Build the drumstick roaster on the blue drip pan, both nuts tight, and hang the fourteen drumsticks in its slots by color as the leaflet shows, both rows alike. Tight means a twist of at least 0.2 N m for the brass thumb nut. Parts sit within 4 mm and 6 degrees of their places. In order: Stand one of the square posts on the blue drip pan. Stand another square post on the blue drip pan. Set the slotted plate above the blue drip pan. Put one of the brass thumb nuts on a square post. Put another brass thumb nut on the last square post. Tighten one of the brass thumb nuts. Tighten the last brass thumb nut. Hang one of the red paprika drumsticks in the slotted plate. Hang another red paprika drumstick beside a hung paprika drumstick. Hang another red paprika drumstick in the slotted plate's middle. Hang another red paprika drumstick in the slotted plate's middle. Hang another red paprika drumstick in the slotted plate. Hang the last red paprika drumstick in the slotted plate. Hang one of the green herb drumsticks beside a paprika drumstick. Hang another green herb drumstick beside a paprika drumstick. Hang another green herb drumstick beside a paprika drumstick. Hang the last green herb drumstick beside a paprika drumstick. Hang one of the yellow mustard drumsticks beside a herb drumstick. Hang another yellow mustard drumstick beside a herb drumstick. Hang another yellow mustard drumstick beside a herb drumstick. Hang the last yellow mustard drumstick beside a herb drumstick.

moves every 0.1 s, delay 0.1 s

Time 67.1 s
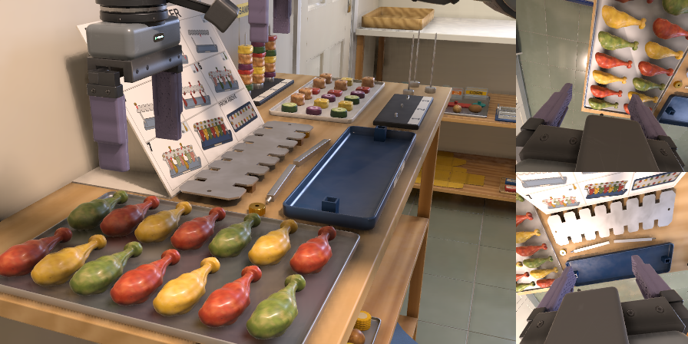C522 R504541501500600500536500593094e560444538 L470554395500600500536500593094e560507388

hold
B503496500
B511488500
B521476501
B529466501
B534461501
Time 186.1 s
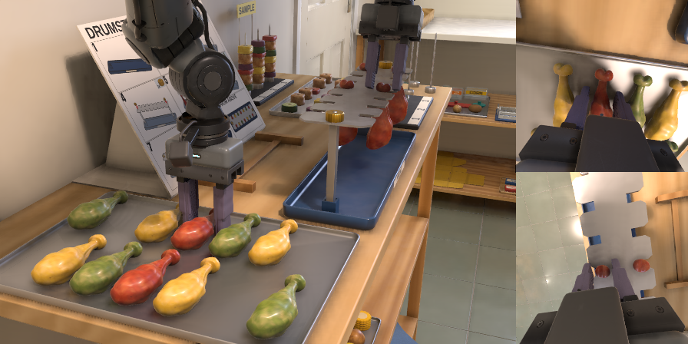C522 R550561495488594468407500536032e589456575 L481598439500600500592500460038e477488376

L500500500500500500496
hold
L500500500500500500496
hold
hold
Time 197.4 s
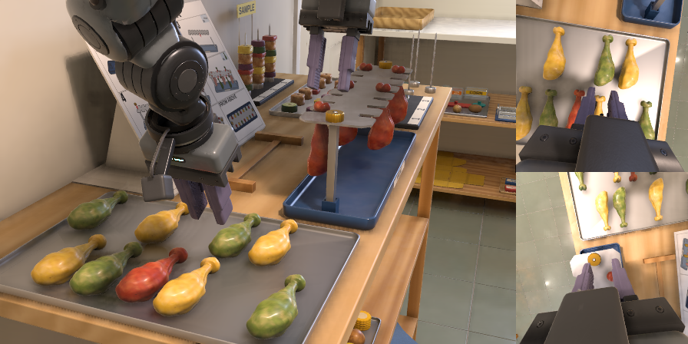C522 R523552458488594468407500536032e543467553 L486580415516589542592502461019e483467331

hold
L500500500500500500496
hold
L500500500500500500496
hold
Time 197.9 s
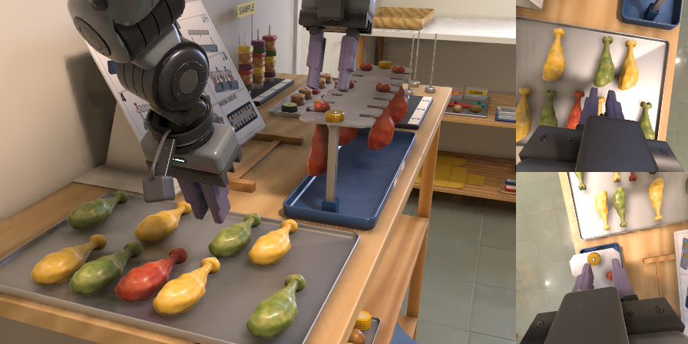C522 R523552458488594468407500536032e543467553 L486580415516589543592502461012e484467331

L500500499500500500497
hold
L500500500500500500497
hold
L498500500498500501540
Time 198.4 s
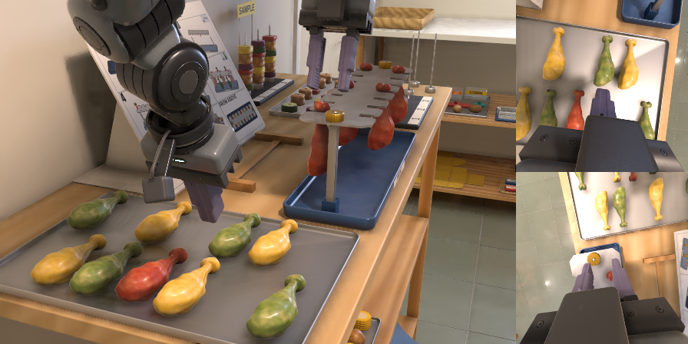C522 R523552458488594468407500536032e543467553 L486580415516589542592502461000e484466331

L494499498495500502540
L488498496490501504540
L481497493484502506540
L476497492480502508528
L475498492479502509500
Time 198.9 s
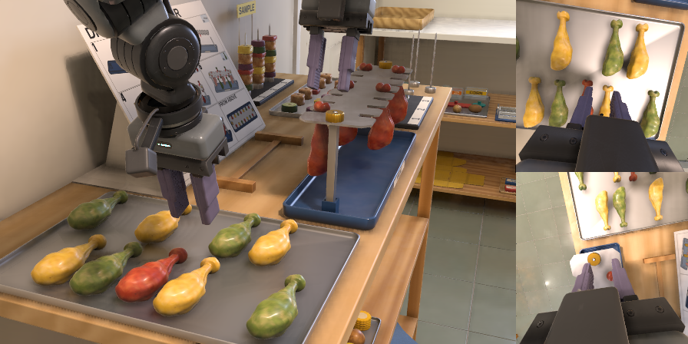C522 R523552458488594468407500536032e543467553 L478579412508597521591501458045e479467337

L478502492482501508500
L485510494487501505500
L491514496492501503500
L497513499
L499510499
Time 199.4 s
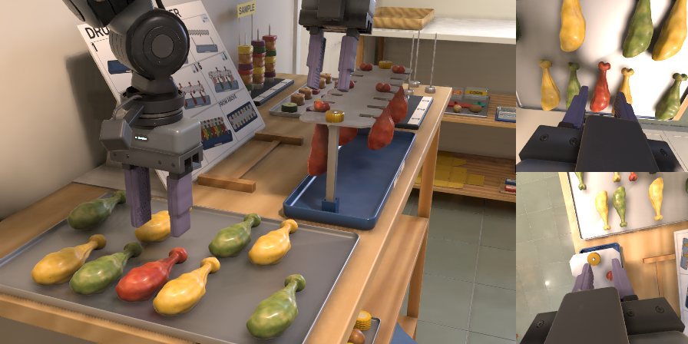C522 R523552458488594468407500536032e543467553 L471585409500600500590500457045e475472346

L500505500499500500500
hold
hold
hold
hold
L500502500500500500496
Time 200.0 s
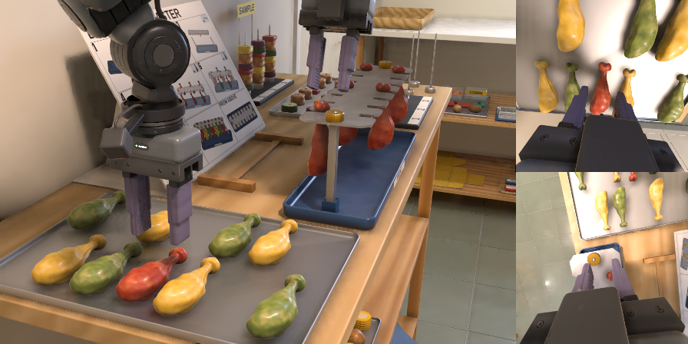C522 R523552458488594468407500536032e543467553 L470585409500600499590500457045e475473347

L500506499
L501511499
L501515499500501500500
L500517499
L500517498500501500500
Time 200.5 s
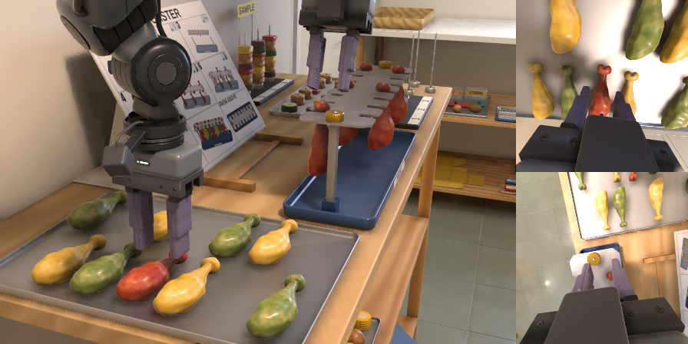C522 R523552458488594468407500536032e543467553 L470593409500600499590500456041e477476349

L500516499
L500514499
L500510500
L500506500
L500503500
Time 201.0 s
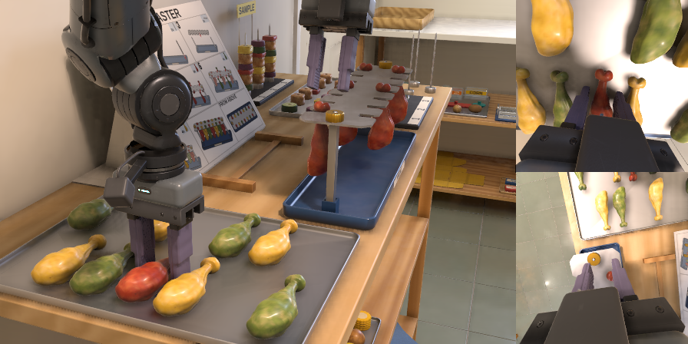C522 R523552458488594468407500536032e543467553 L471599409500600499589500455041e478479352

hold
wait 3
L500500499
hold
L500500499
hold
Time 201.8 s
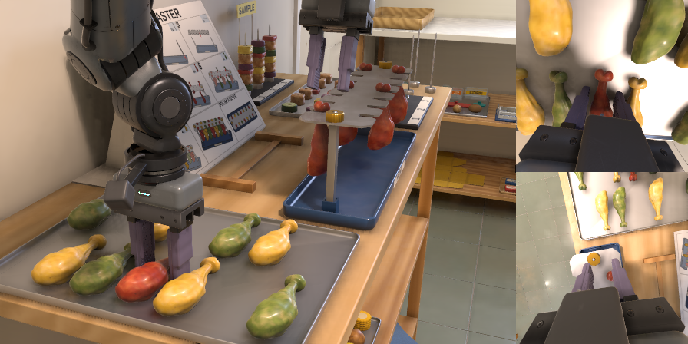C522 R523552458488594468407500536032e543467553 L471599408500600499589500455041e478479352

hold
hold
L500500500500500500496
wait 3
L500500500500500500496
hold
